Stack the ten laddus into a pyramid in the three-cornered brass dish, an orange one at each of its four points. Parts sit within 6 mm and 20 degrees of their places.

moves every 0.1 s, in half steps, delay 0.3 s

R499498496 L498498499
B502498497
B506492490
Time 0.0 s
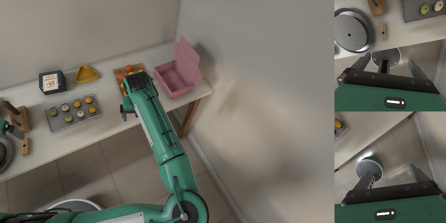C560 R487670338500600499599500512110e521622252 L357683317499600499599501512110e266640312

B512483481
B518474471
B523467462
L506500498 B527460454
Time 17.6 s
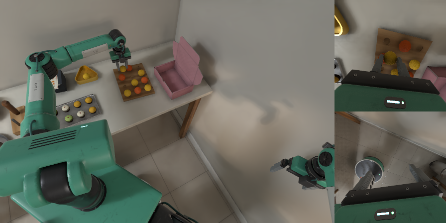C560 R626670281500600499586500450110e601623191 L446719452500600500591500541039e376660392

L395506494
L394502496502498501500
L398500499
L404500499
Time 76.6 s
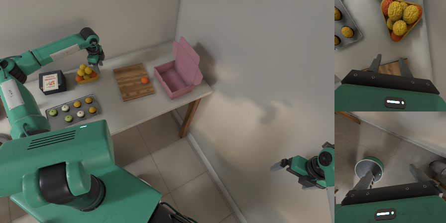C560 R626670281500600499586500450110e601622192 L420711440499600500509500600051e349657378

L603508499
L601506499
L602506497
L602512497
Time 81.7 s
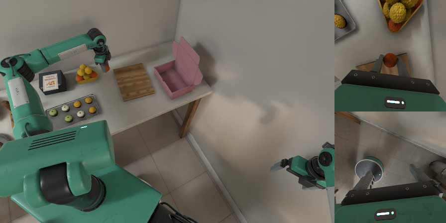C560 R626670281500600499586500450110e601623192 L423713444501600500509500600040e353658381

L412474506
L429480505
L449486503
L472490502
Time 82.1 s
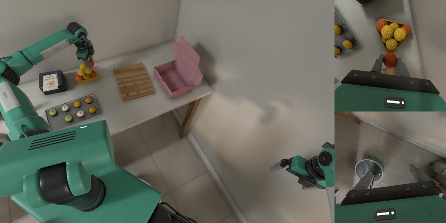C560 R626670281500600499586500450110e601623192 L404708445501600500509500600040e343657373

L492494499
hold
hold
hold
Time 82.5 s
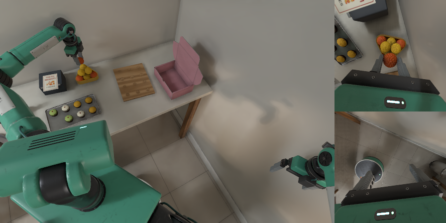C560 R625670281500600499586500450110e601623192 L390705446501600500509500600040e338656369

hold
L501520498
L503540499
L501546498
L501536498
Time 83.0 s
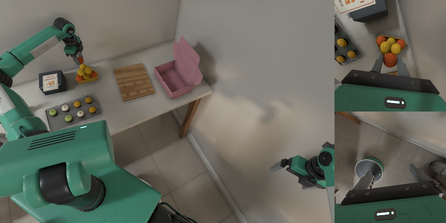C560 R626670281500600499586500450110e601623192 L390705446501600500509500600040e339656369

L499526497e501498503
L499516497
L501506498
L501504498500500500511
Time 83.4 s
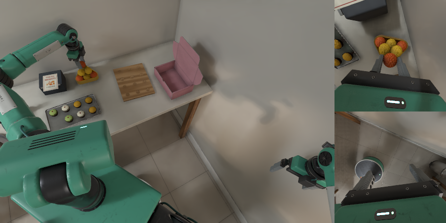C560 R625670281500600499586500450110e601623192 L390713446500600500509500600040e339658369

L501500498
hold
hold
hold
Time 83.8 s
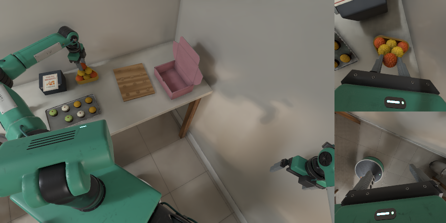C560 R625670281500600499586500450110e601622192 L390716446500600500509500600046e339657369

hold
L499474497
L499448497
L501428492
L500420479500500500540
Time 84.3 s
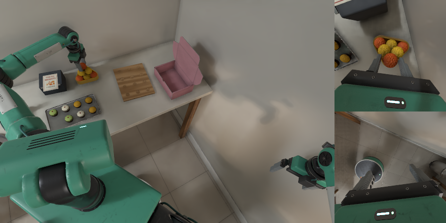C560 R626670281500600499586500450110e601622192 L390716446500600500509500600051e339657369

L503418459500500500540
L504424440500500500540
L509438425500500500536
L509454419
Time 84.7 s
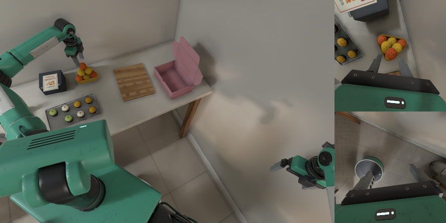C560 R626670281500600499586500450110e601622192 L390703444501600500509500600052e338655368

L507474431
L505486451
L503494472
hold
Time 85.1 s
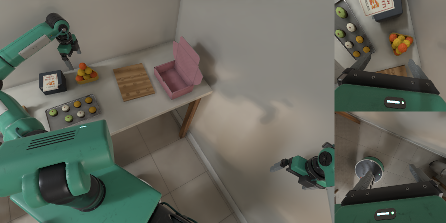C560 R625670281500600499586500450110e601622192 L392690430500600501509499600110e332654361

hold
hold
hold
hold
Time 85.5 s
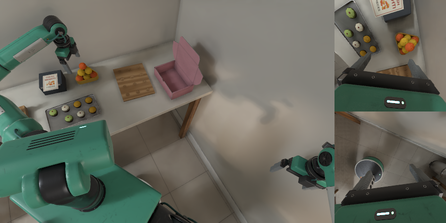C560 R626670281500600499586500450110e601622192 L393688424501600500509500600110e330654359

hold
hold
hold
hold
